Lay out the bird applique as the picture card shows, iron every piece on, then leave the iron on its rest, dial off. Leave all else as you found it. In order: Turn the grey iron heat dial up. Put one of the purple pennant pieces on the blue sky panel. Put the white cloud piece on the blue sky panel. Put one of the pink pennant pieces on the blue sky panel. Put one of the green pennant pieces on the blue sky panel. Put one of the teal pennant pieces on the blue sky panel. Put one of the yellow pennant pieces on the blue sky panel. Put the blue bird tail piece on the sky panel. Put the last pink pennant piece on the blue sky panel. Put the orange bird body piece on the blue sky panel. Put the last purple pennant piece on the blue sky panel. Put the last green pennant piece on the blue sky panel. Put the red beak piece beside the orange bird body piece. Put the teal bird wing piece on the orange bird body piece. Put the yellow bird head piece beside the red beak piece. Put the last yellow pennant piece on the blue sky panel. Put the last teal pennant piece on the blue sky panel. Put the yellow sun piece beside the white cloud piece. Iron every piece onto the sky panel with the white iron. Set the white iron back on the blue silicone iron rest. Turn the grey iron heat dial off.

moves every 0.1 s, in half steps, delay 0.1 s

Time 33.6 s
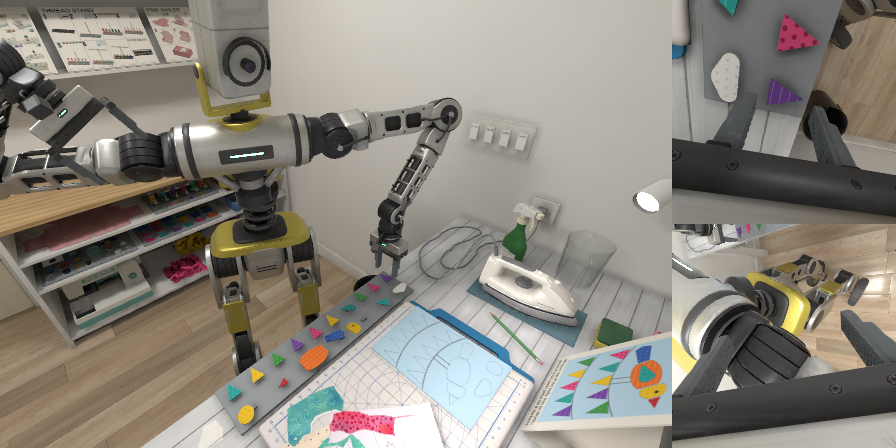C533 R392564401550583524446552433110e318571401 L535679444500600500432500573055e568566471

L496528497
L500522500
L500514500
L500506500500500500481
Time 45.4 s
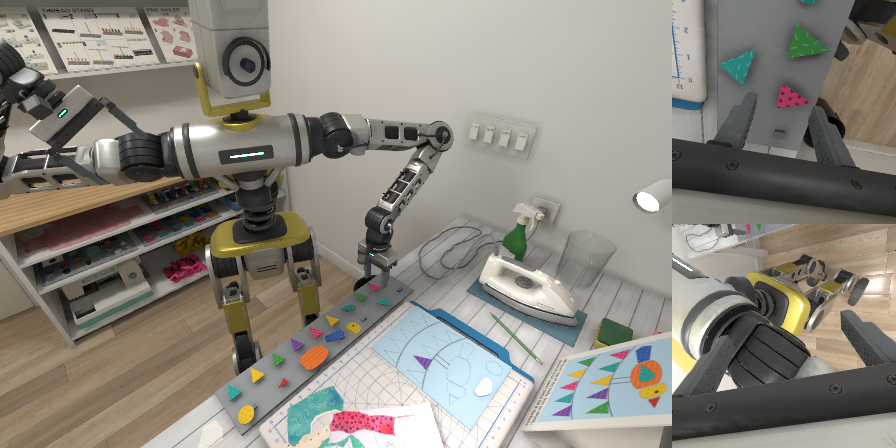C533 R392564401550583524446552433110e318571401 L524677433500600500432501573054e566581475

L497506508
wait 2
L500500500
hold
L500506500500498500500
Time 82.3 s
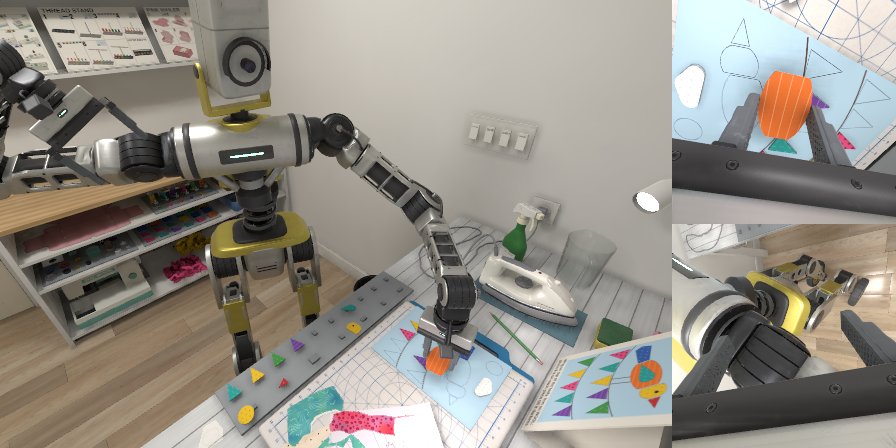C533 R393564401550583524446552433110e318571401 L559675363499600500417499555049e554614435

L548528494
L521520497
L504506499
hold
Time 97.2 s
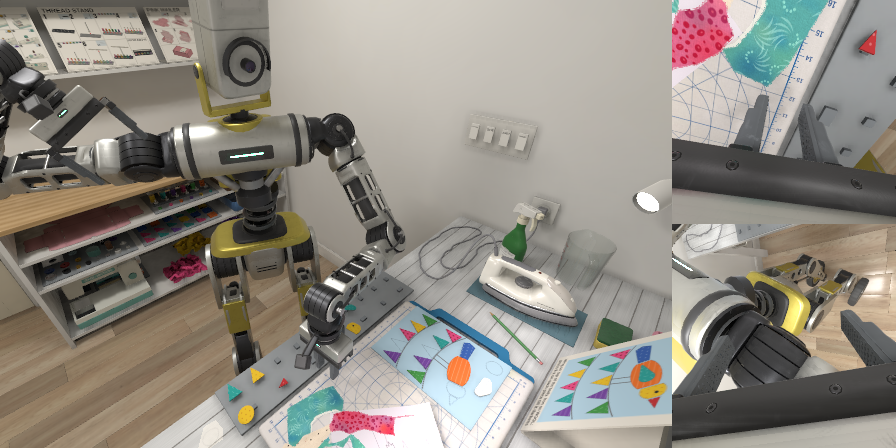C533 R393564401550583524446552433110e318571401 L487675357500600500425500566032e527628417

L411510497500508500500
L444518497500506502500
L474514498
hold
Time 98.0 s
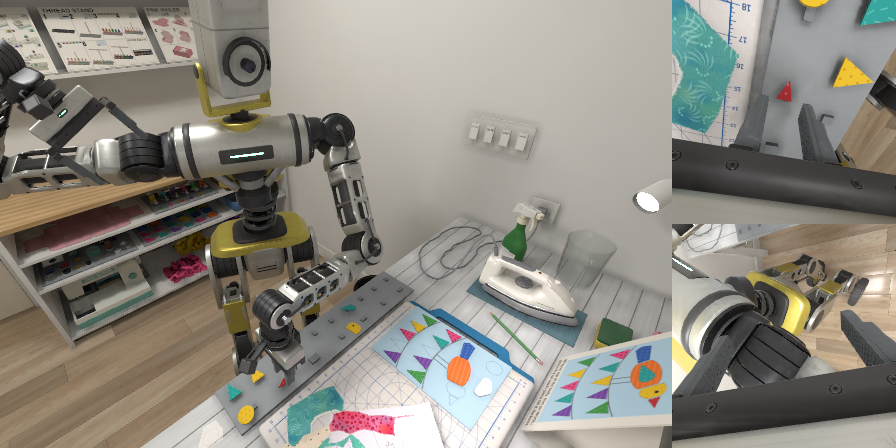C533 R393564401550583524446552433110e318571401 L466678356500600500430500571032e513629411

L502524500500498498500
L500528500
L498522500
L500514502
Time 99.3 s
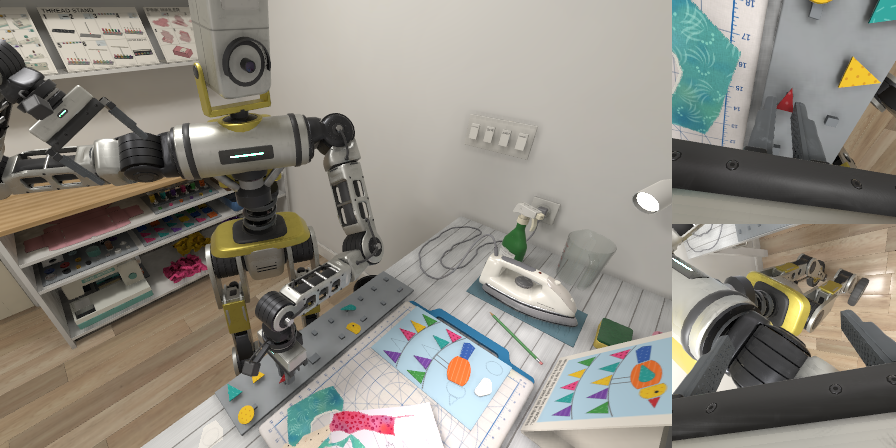C533 R392564401550583524446552433110e318571401 L469678356500600500429500570017e514630412

L606484487500492500500
L614496487500492500500
L616500487500490500500
L616500487500490500500
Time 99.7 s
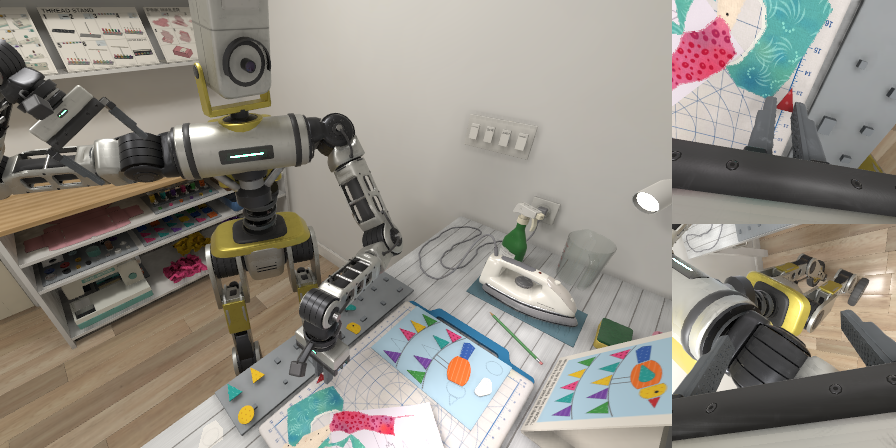C533 R393564401550583524446552433110e318571401 L496675353500600500424500565017e529626417

L618500487500490500500
L618500487500490498500
L616500487500490498500
L614500485498490500500
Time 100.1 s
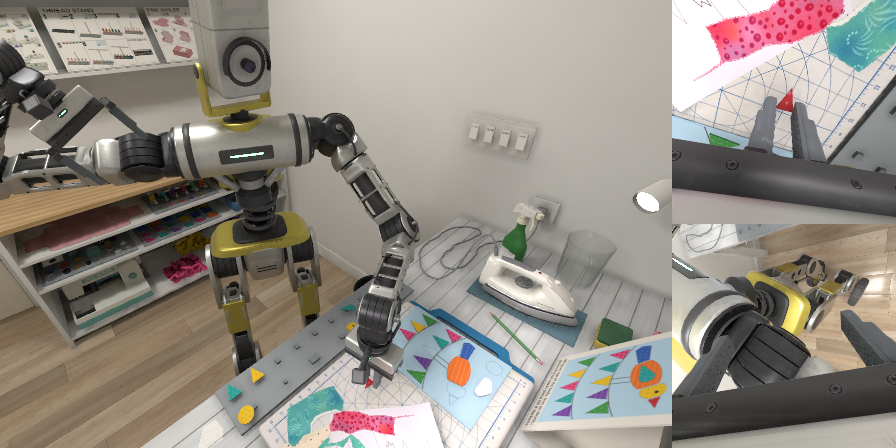C533 R393564401550583524446552433110e318571401 L518675351500600501420500559017e537622419

L616500487498490500500
L616500487500492500500
L616500487500492500500
L608502488500490498500
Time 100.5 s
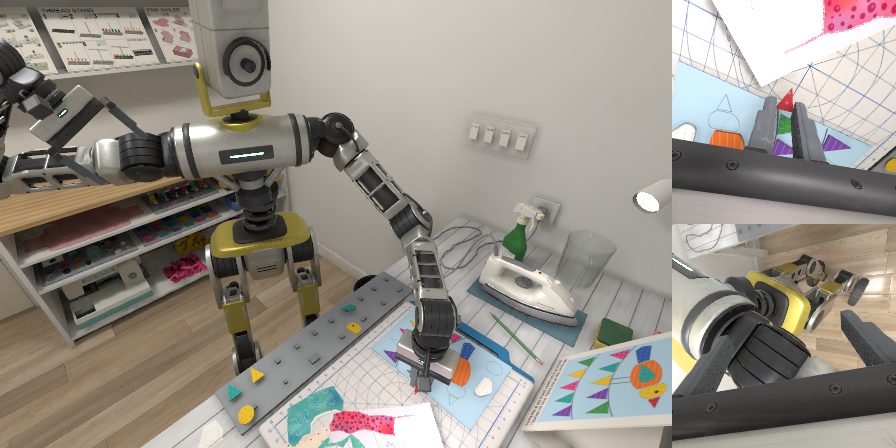C533 R393564401550583524446552433110e318571401 L544675348499600500416499554017e544617420

L583510492500492498500
L550516494
L521512497
hold
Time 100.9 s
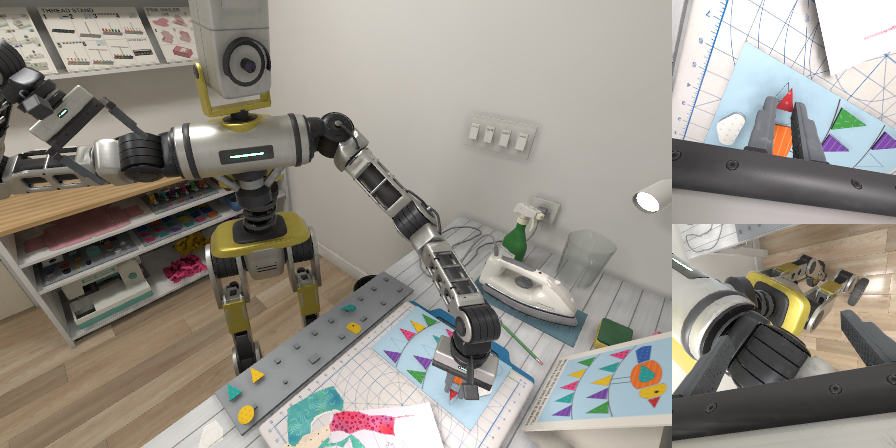C533 R393564401550583524446552433110e318571401 L560677346500600501413499550017e545612415

L500500500
L500500500
L500502500500498500500
L500510498
L500518500500498500500
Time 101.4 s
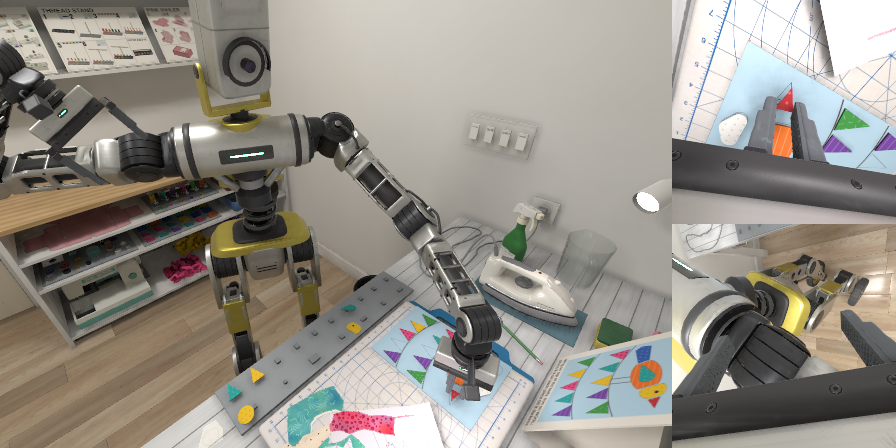C533 R393564401550583524446552433110e318571401 L560677346500600500413500550017e545612415

L500516500
L500512500500498500500
hold
L500502500500500500510
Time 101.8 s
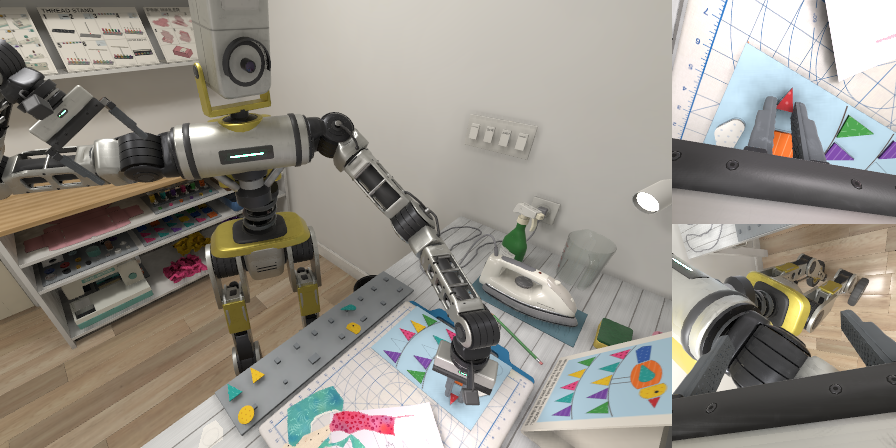C533 R393564401550583524446552433110e318571401 L560681346500600500413500548017e544613415

L500500500500500500507
hold
hold
L498496500500500500516
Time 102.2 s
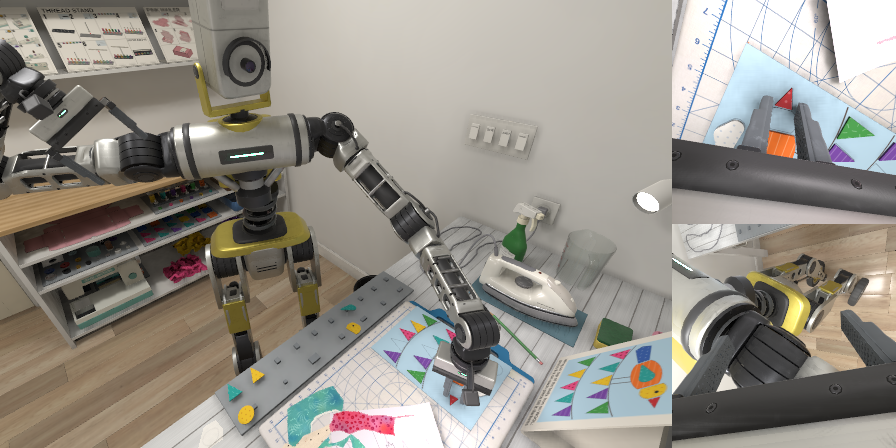C533 R393564401550583524446552433110e318571401 L560681346500600500412500548024e543613414

L495480505
L489464516500504500500
L466470545500512500500
L441486575500522500500e536516587
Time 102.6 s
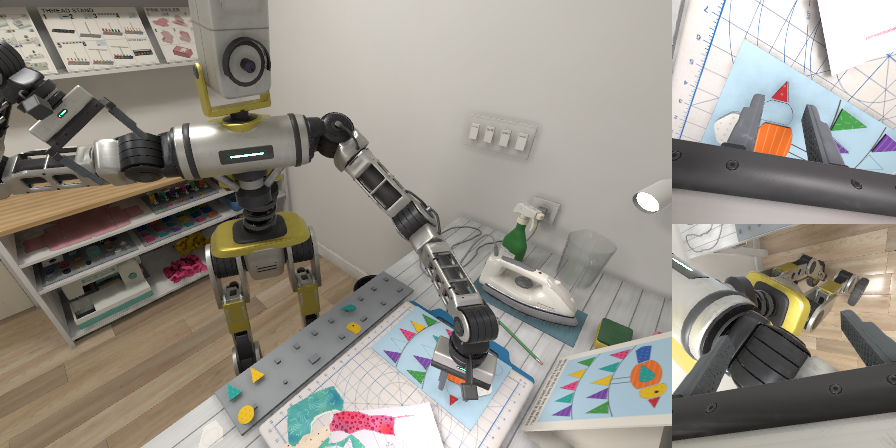C533 R393564401550583524446552433110e318571401 L558676348500600500414500550040e547614422

L430496590500526500500
L425500595500526500500
L423502595502526502500
L423502595502528502500
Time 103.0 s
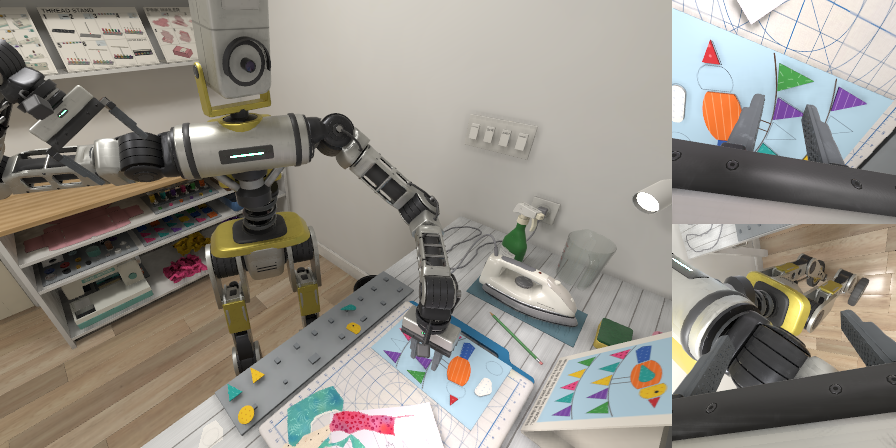C533 R393564401550583524446552433110e318571401 L545674365501600499423501564040e553616437

L423502595502528502500
L423502597502526500500
L425502597502526500500
L425502595502526502500
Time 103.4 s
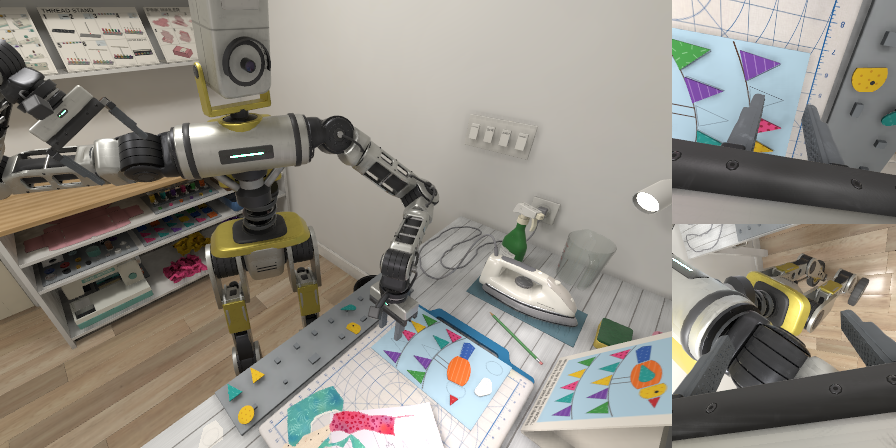C533 R393564401550583524446552433110e318571401 L528675386501600499438501578040e556614453

L424502593502526502500
L428504589500526500500
L446512568500520500500
L467520541502512502500
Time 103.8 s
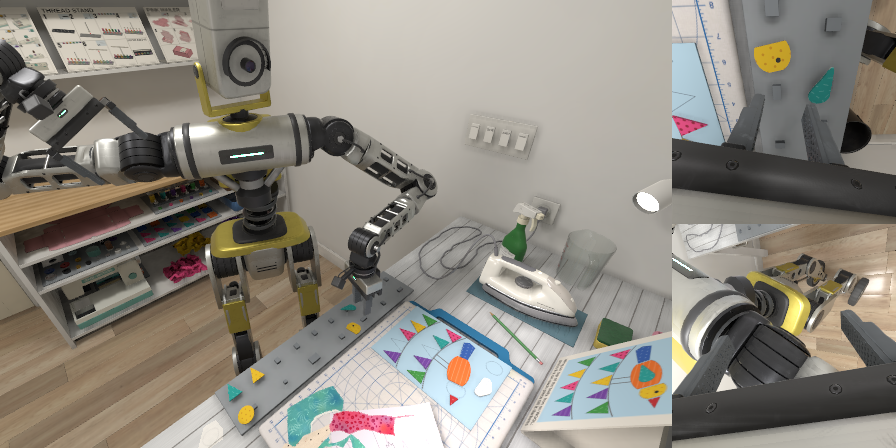C533 R392564401550583524446552433110e318571401 L512675407501600499455501589040e557612463

L483516519
hold
L500500500500500500500
hold
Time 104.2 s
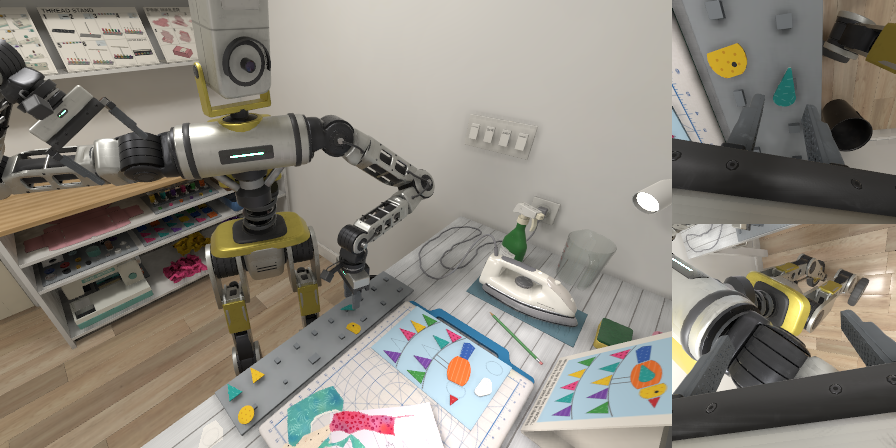C533 R393564401550583524446552433110e318571401 L507678413500600500460500592040e556613465

L500500500500502500500
L500502500500512500500
L500504500500522500500
L500504500500528500500
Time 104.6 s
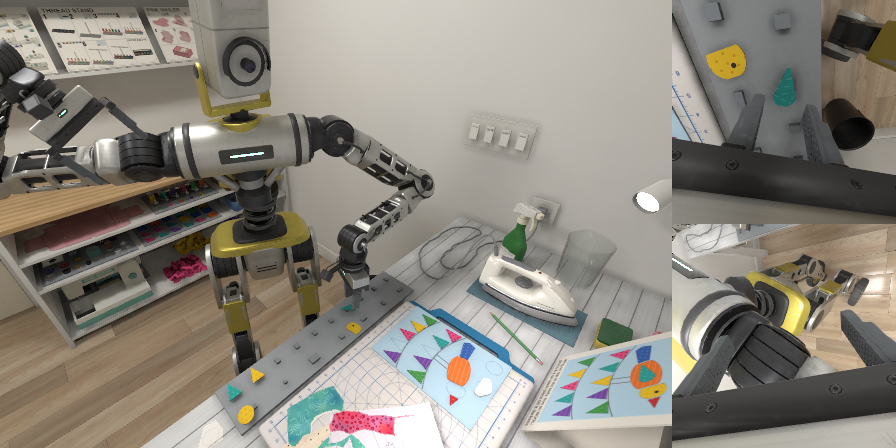C533 R393564401550583524446552433110e318571401 L507678413500600500463500593040e556613465

L500504500500528500500
L500516500500518500500
L500528500
L500528500
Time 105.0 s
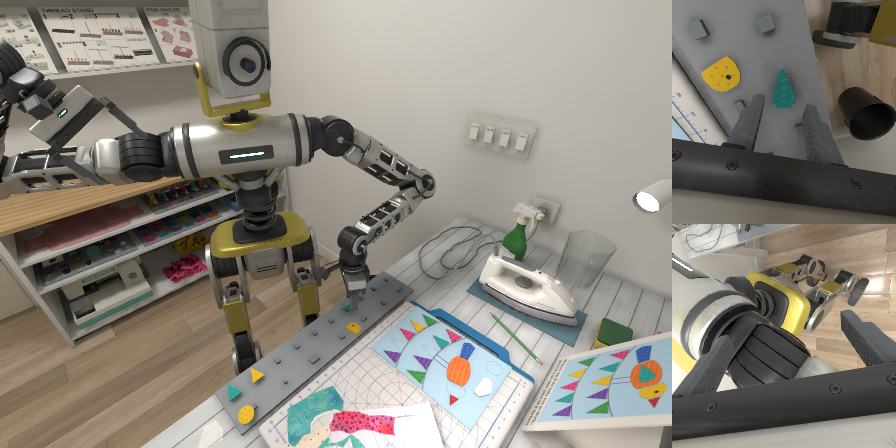C533 R392564401550583524446552433110e318571401 L507680413500600500481500598040e556612464

L500524502
L500514502
L500506500500500500477
hold
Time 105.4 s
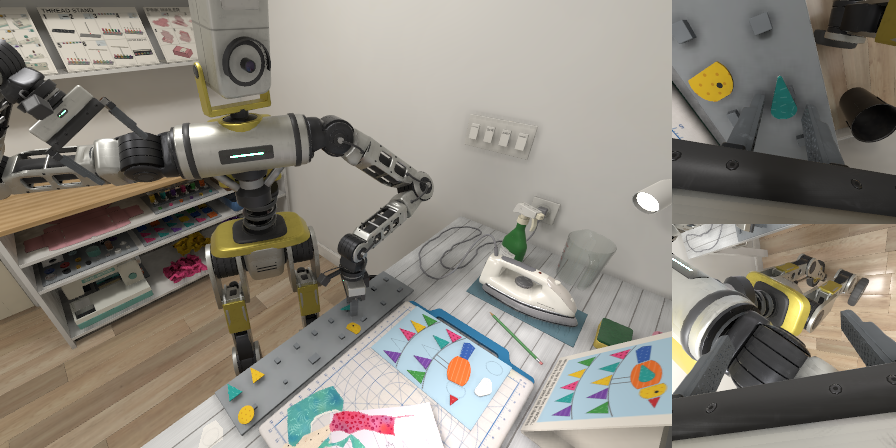C533 R393564401550583524446552433110e318571401 L507685413500600500481500598040e555614464

hold
hold
L500496500
L500478500
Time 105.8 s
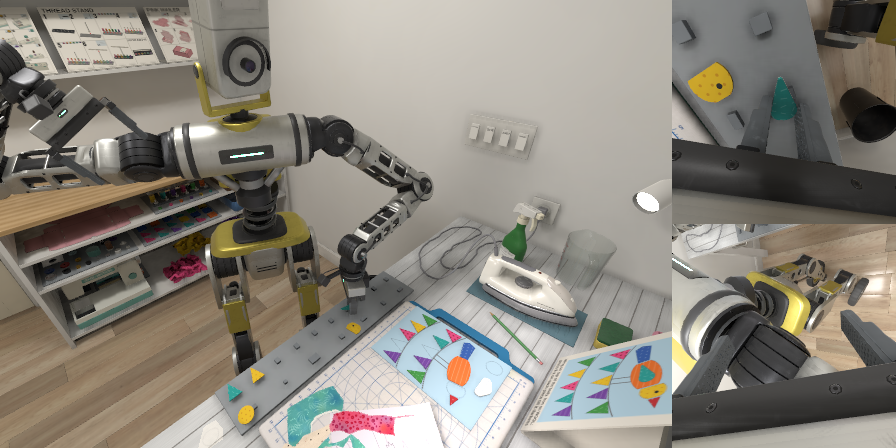C533 R393564401550583524446552433110e318571401 L507685413500600500481500598025e555614464

L502458498500496500490
L514454488500476498500
L526462476500452500500
L536478467500434500500
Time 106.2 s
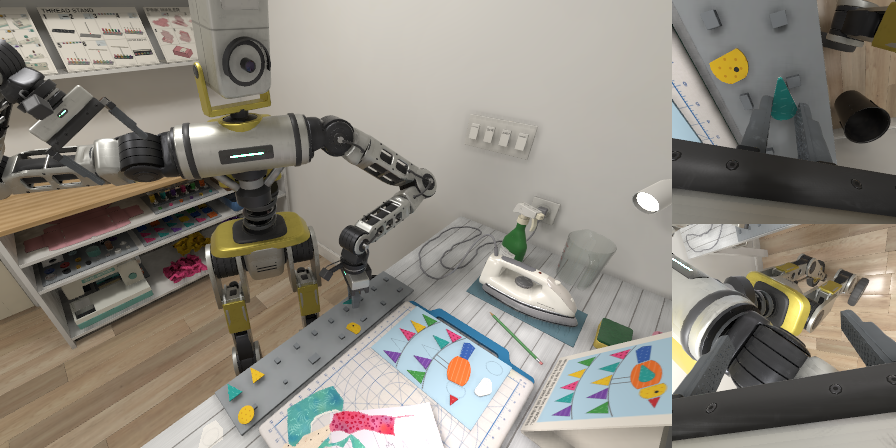C533 R392564401550583524446552433110e318571401 L509677411500600500469500595024e557612464

L543492463500422500500
L545498461500418500500
L547500459500418500500
L545502459500418500500
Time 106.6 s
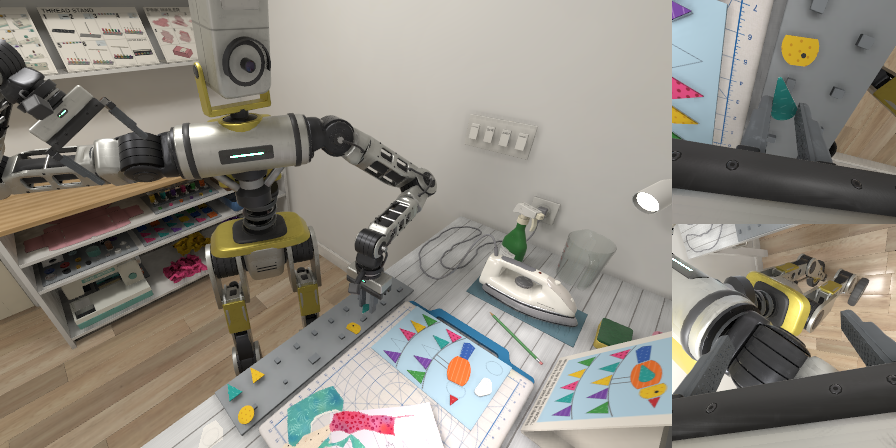C533 R393564401550583524446552433110e318571401 L518675403500600500421500561024e557612463

L545500461500418500500
L545500461500418498500
L545500461500418500500
L545500459498420500500
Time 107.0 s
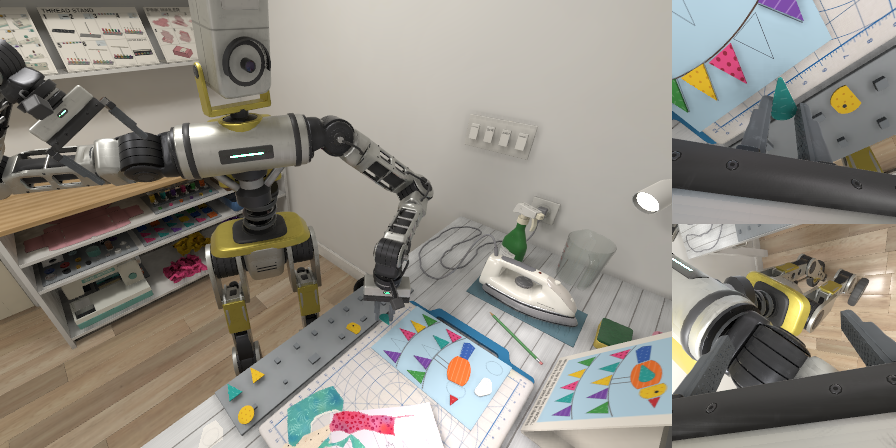C533 R393564401550583524446552433110e318571401 L528675394500600501400500502024e555615461

L545500459498420498500
L547500461500418498500
L545500461500418500500
L545500459500418500500
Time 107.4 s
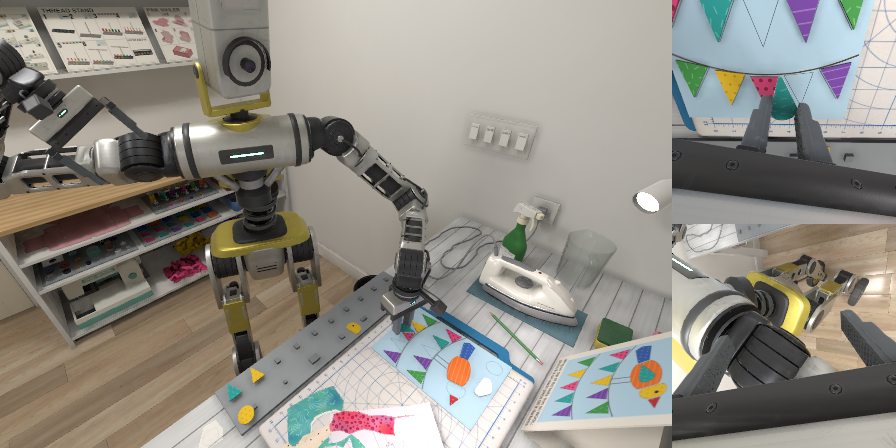C533 R393564401550583524446552433110e318571401 L540675384500600500423500436024e550622455

L545500459500418500500
L545500461500418500500
L547500461500418498500
L545498459498418498500
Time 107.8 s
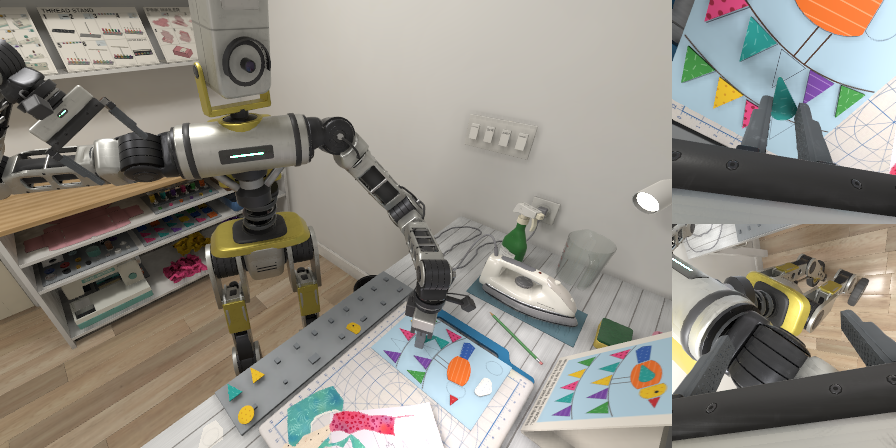C533 R393564401550583524446552433110e318571401 L549675376499600501469500405024e546625449

L545498459498418498500
L545500461500420500500
L545500461500420500500
L543502463500418498500
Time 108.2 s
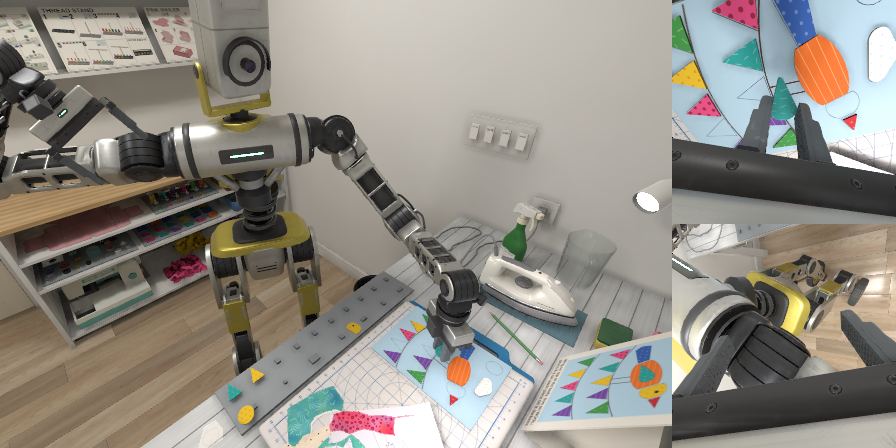C533 R393564401550583524446552433110e318571401 L559675367499600501531501405024e542627438

L538504468500422498500
L529510474498446498500
L519518483498472498500
L512514492
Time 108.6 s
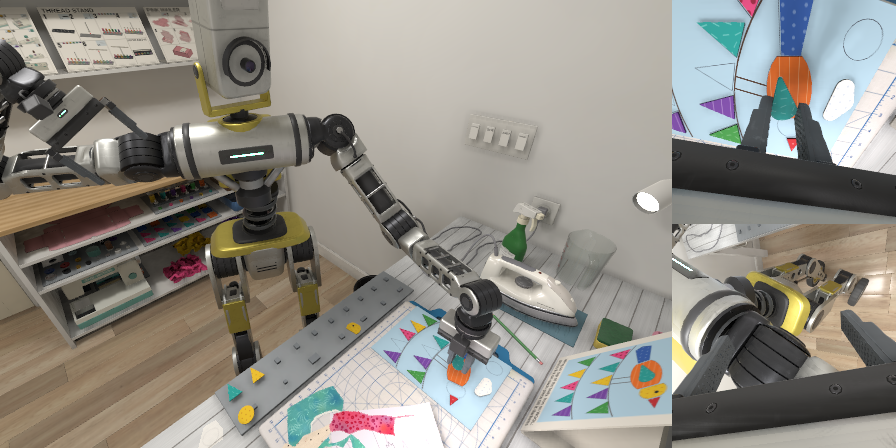C533 R393564401550583524446552433110e318571401 L566677361500600500572500431024e539625427

L505504497500498500500
hold
hold
L496510499500492500500
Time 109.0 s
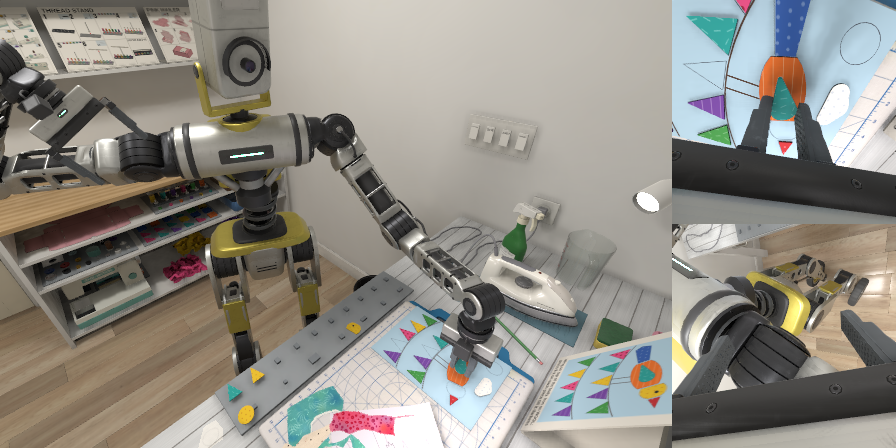C533 R392564401550583524446552433110e318571401 L567678360500600500574500433024e539625426

L494518501500484500500
L496516501500488500500
L498510500
hold
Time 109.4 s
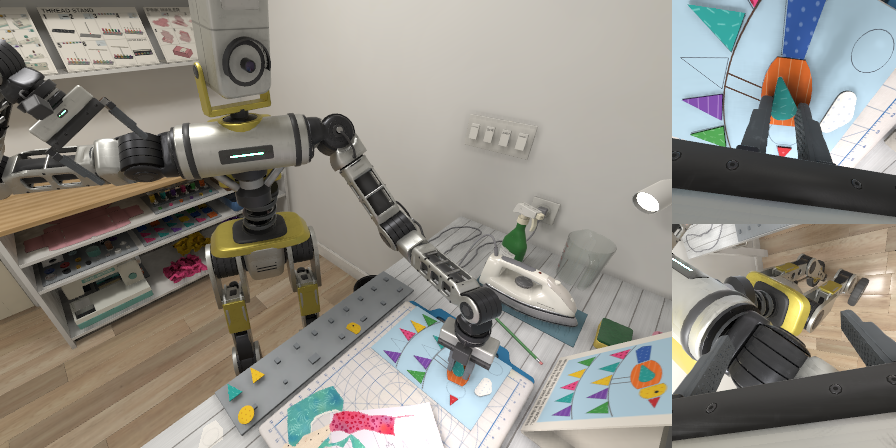C533 R393564401550583524446552433110e318571401 L567681360500600500579500439024e537626426

L500502500500500500510
L500500500500500500508
hold
hold
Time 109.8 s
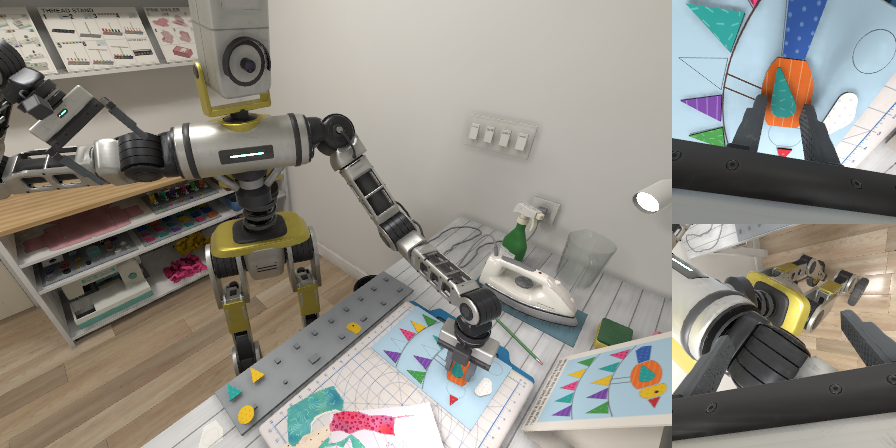C533 R393564401550583524446552433110e318571401 L567681360500600500579500439032e537626426

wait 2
L500496500500500500518
L495480503
L486464510
L453470529
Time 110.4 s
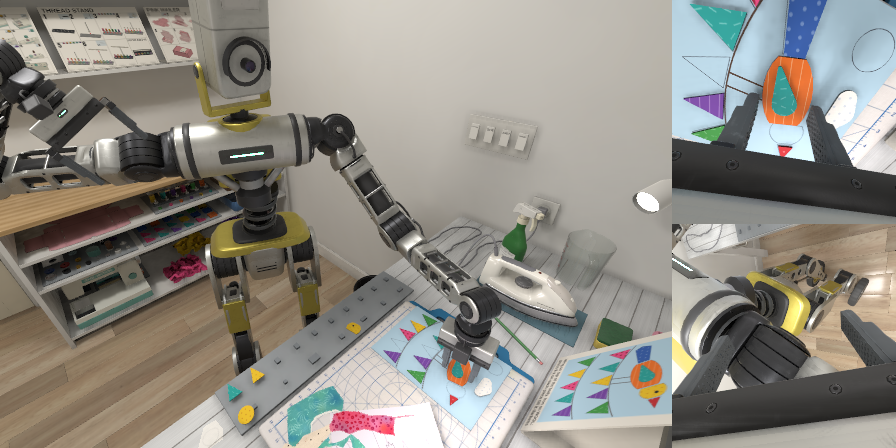C533 R393564401550583524446552433110e318571401 L566678360500600500579500439050e537626427

L419484547
L403494557500498500500e470542570
L399500560
L399504560
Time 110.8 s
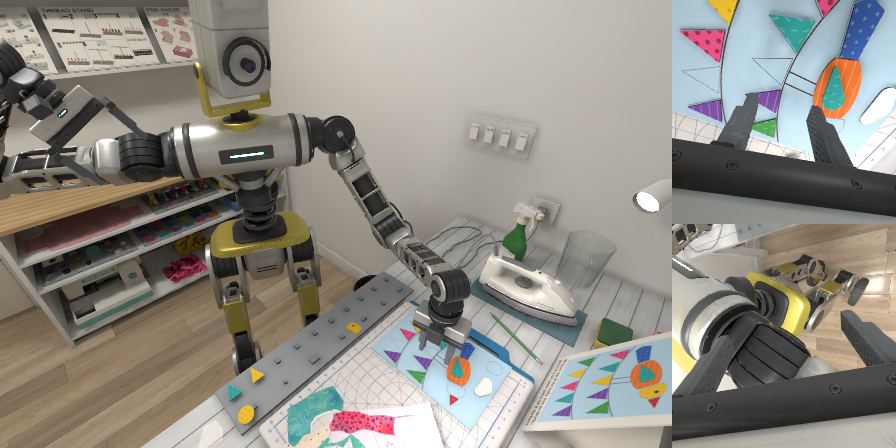C533 R392564401550583524446552433110e318571401 L551674369500600499580499439050e533633438

L399502560
L397502560502498500500
L397502560
L399502560e456512556
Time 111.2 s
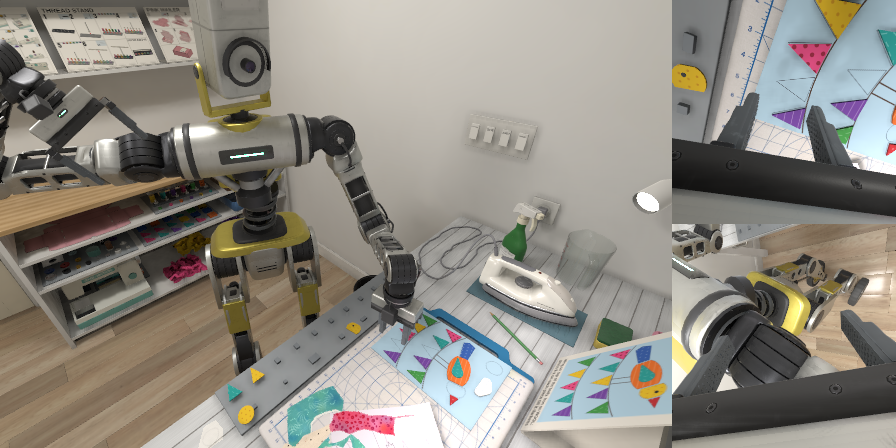C533 R393564401550583524446552433110e318571401 L529675382501600499580499440050e523640452

L408504555500498502500e461508552
L433516539e469504541
L462526522
L484518510502500500500
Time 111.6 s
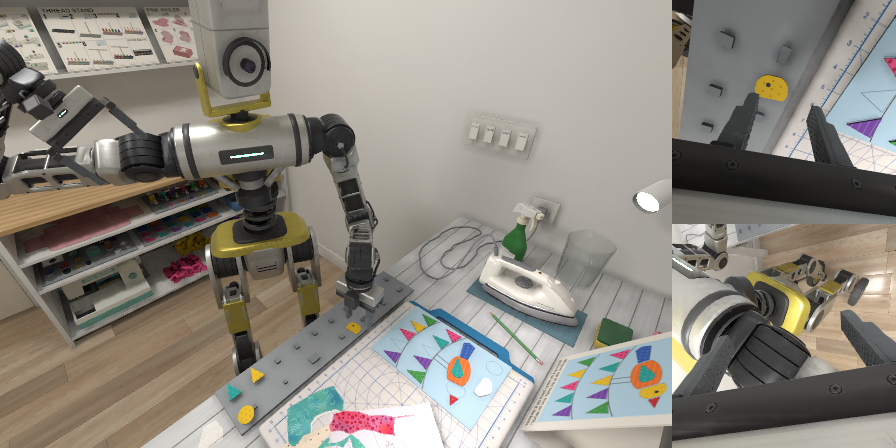C533 R392564401550583524446552433110e318571401 L509676394500600499581499441050e514642463

L495506503
hold
L500500500
L500502500
L502516500
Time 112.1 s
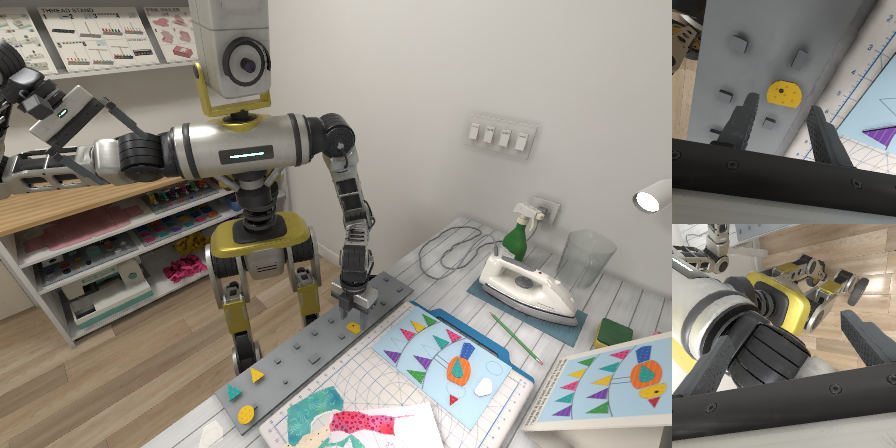C533 R393564401550583524446552433110e318571401 L507679395500600500581500441050e513642464

L504530503
L502530502
L500522500
L500512498
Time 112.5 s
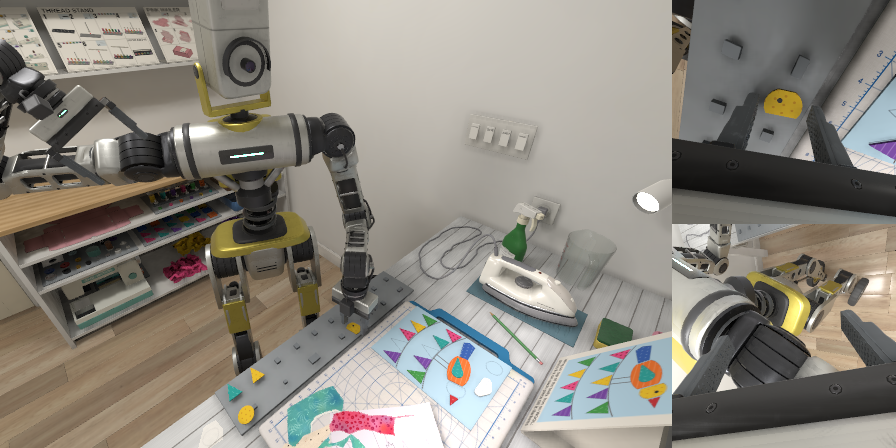C533 R393564401550583524446552433110e318571401 L508685395500600500581500441050e512642466

L500506500500500500485
hold
hold
hold
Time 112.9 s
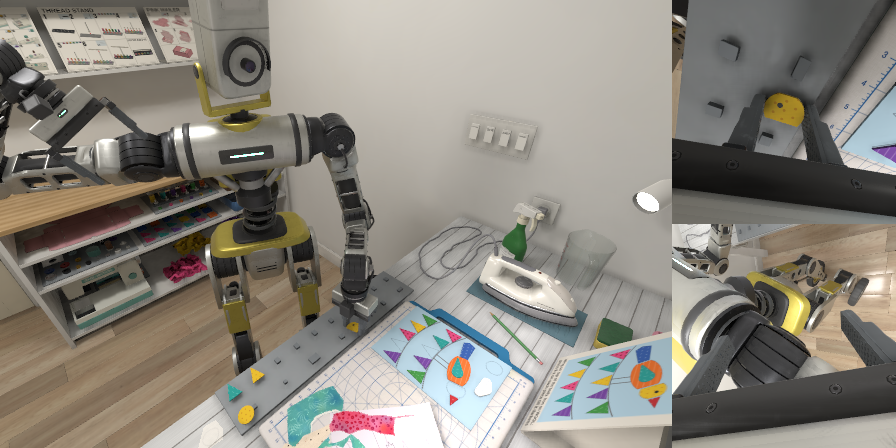C533 R393564401550583524446552433110e318571401 L508685395500600500581500441039e512642466

L500496500
L500478500500500500495
L502458498500504500500
L514452486500524500500
L531458475500548500500e557490465
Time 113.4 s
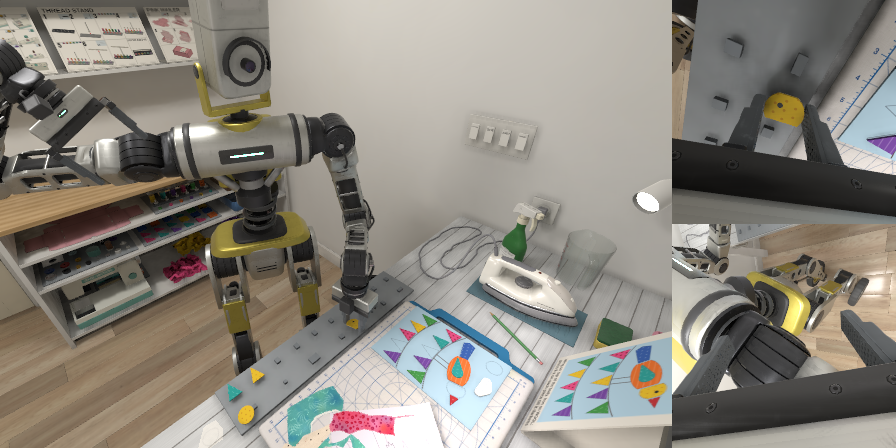C533 R392564401550583524446552433110e318571401 L508679395500600500578500438039e515641464

L542476467500566500500e573480462
L549494464502576500500
L551500462500578500500
L551500460500580502500
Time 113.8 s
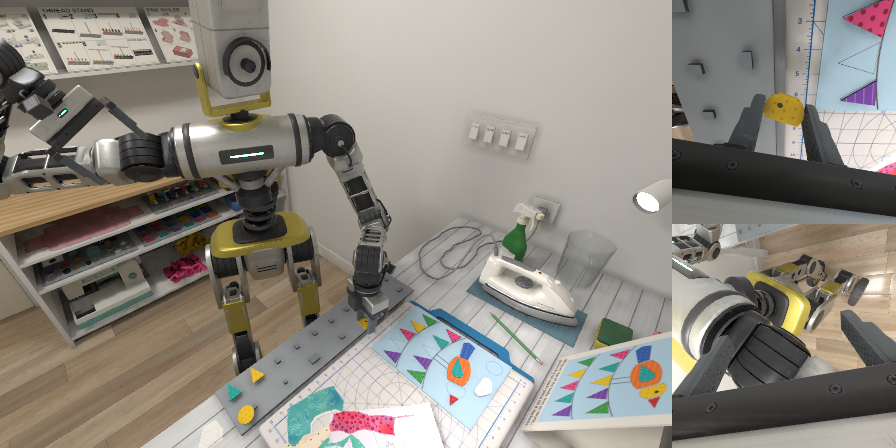C533 R393564401550583524446552433110e318571401 L518675387500600501537500407039e530636455

L551500460500582502500
L552498458500580500500
L551498460498580500500
L551500460498580500500
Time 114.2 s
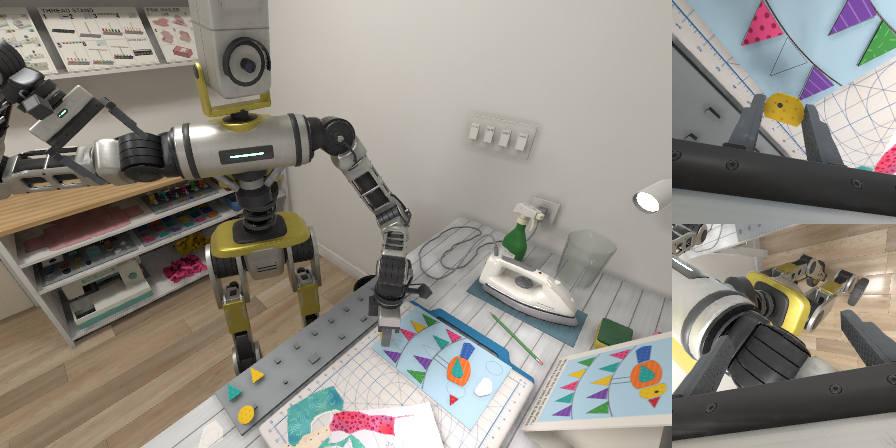C533 R393564401550583524446552433110e318571401 L529675378500600501476501403039e542629447

L551500460500580500500
L549500460500582500500
L549500460500582500500
L551500460498582500500
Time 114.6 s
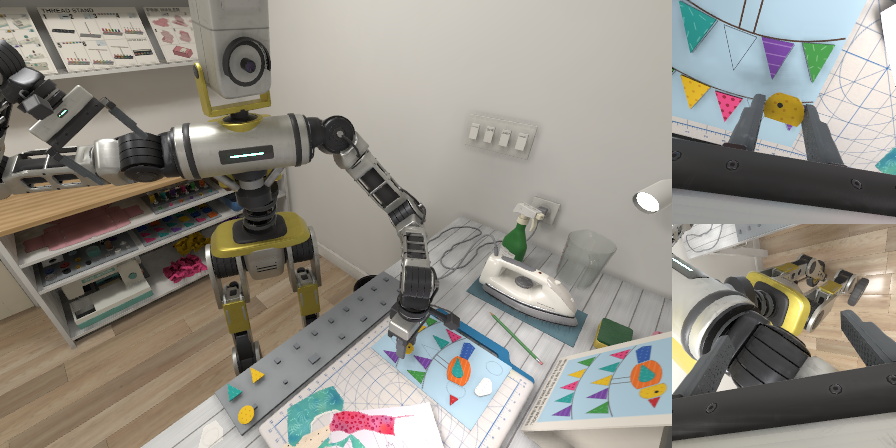C533 R393564401550583524446552433110e318571401 L540675369500600501424500435039e548622439

L551498460498582500500
L551498460500580500500
L551500460500580500500
L549500460498582500500
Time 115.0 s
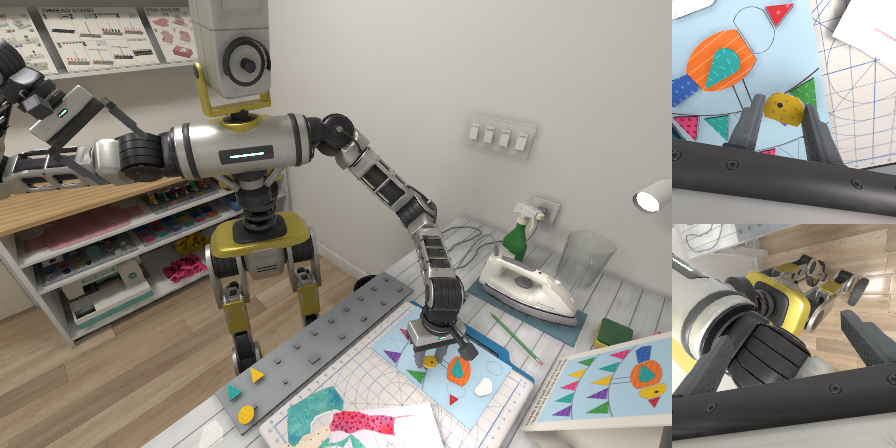C533 R393564401550583524446552433110e318571401 L551675361500600501401500484039e550617433

L545502463498582500500
L540506468500576498500
L528516476500550498500
L519522485498524500500
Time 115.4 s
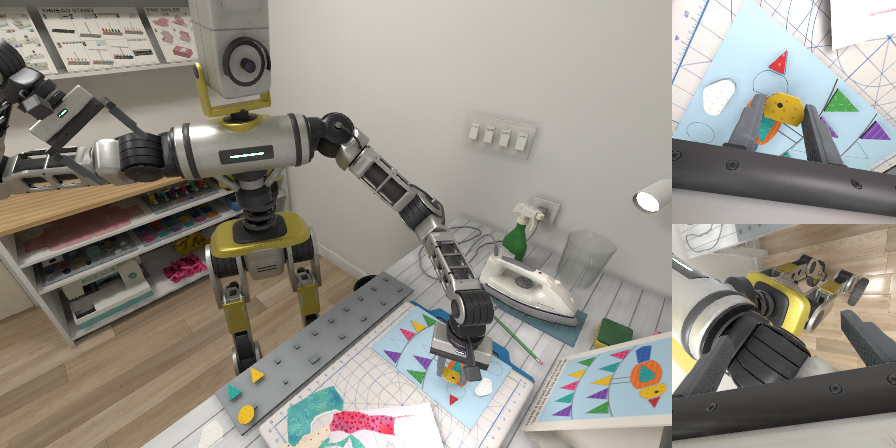C533 R393564401550583524446552433110e318571401 L562676352500600501412500547039e550611422

L509516493
hold
L500502500
hold
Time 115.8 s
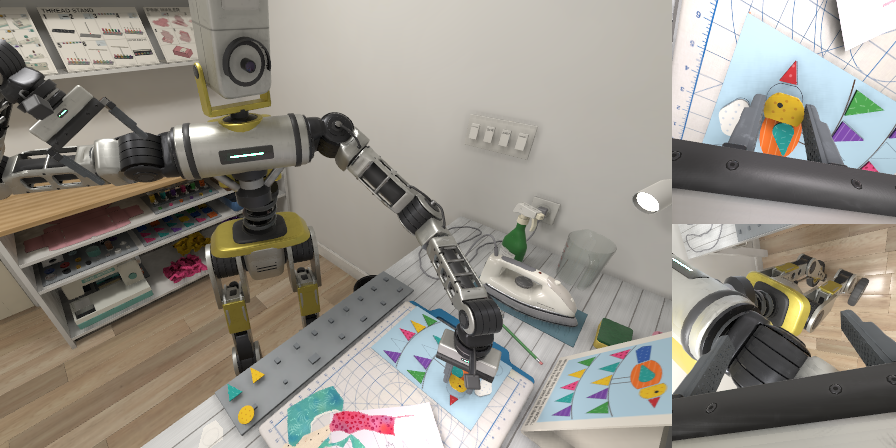C533 R393564401550583524446552433110e318571401 L563679351500600500415500553039e549611421

L500502500
L500508500
L500516500500498500500
L500516500
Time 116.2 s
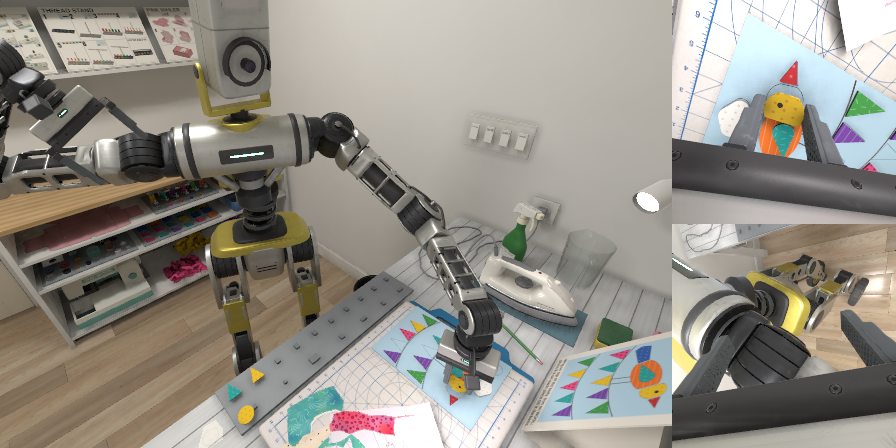C533 R393564401550583524446552433110e318571401 L563680351500600500415500552039e549612421

L500510498
L500504498
L500502500500500500510
L500500500500500500507
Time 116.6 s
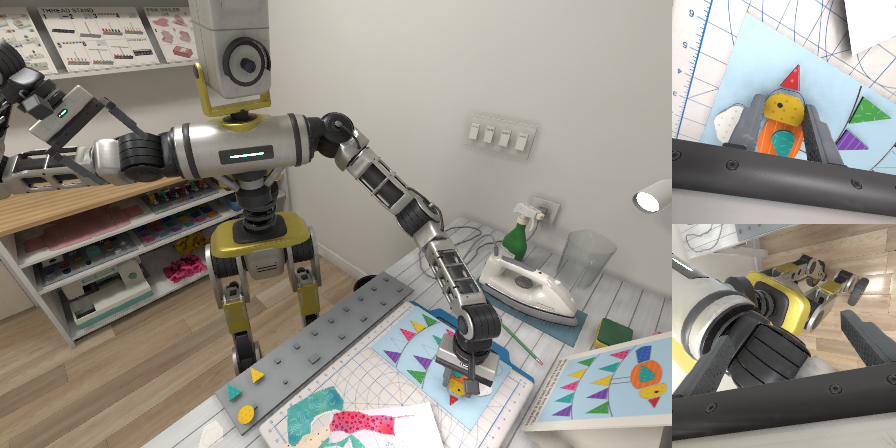C533 R393564401550583524446552433110e318571401 L563682351500600500414500552039e548612420

L500500500
hold
hold
hold
L500496500500500500508
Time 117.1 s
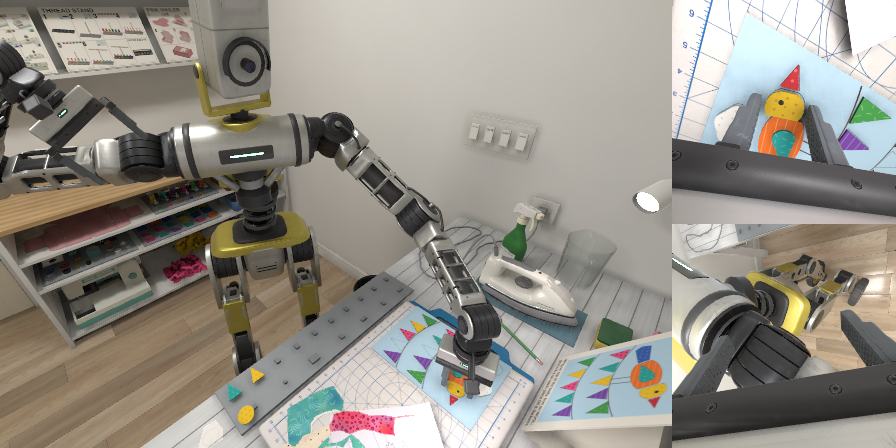C533 R393564401550583524446552433110e318571401 L563682351500600500414500552046e548612420

L494476501
L481458503
L442466507502504500500
L401484510502508500500
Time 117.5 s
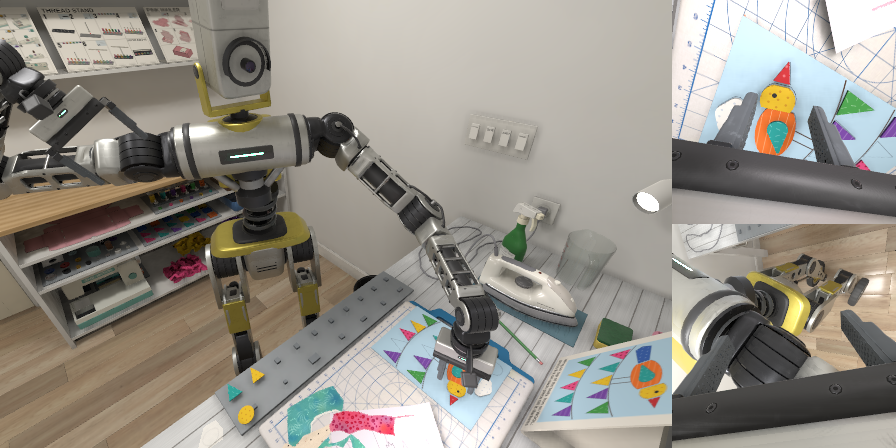C533 R393564401550583524446552433110e318571401 L557676351500600500415500553054e549612423

L380494512500508500500
L376498512500508500500
L374502511502508500500e477520494
L377502510502508500500
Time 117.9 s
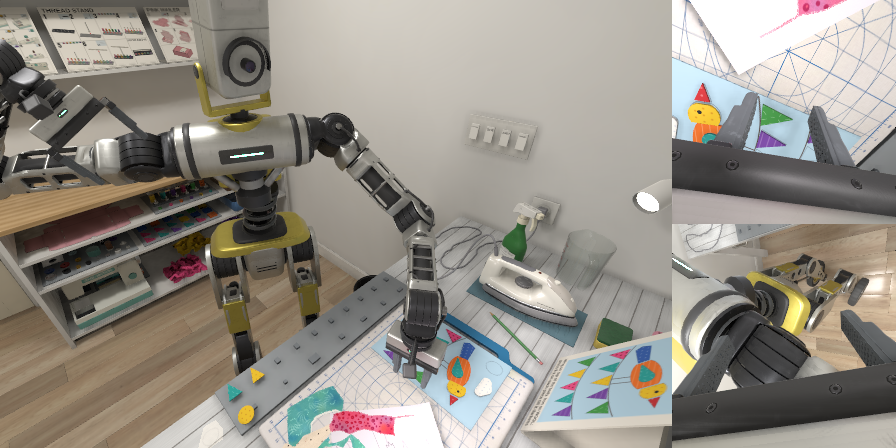C533 R393564401550583524446552433110e318571401 L530675354501600500418500558054e546618424

L377500510500510500500
L376500512500510502500
L376500512502508502500
L376500512500508500500
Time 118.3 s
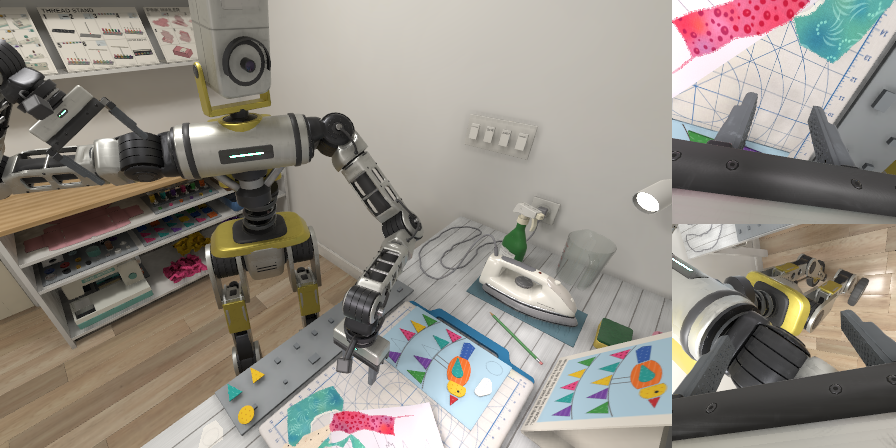C533 R393564401550583524446552433110e318571401 L502675357500600500423500563054e536623420

L376500512500508500500
L376500512500508500500
L377502510500508500500
L377502510500508502500
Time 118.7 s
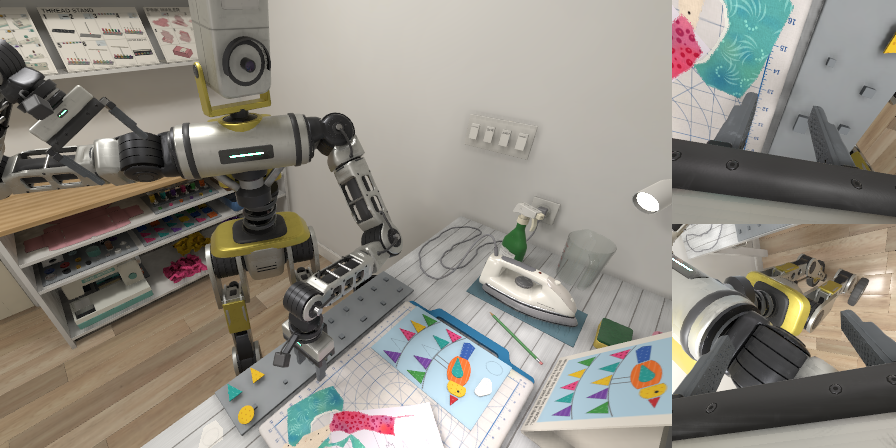C533 R393564401550583524446552433110e318571401 L478675359501600500426501567054e526627415

L378500512500510502500
L385502511500508500500
L414510508500506500500
L444516505
